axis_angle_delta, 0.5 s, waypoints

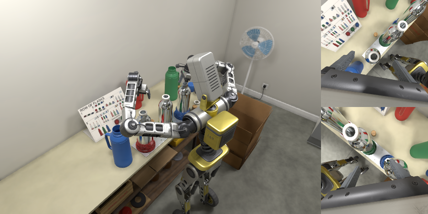R 427 -148 1188, 16 29 -94, 87 -50 -1, 84. L 405 245 1279, 27 -32 -91, -77 -64 0, 110. Base. Camera -528 838 2106, 59 -49 -64, -63 -77 0

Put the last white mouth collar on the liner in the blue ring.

right position: -0.1 -13.9 -5.6; rotation: -0.45 0.33 -0.83 20.6
left position: 0.0 0.0 0.0
base: 0.0 0.0 0.0
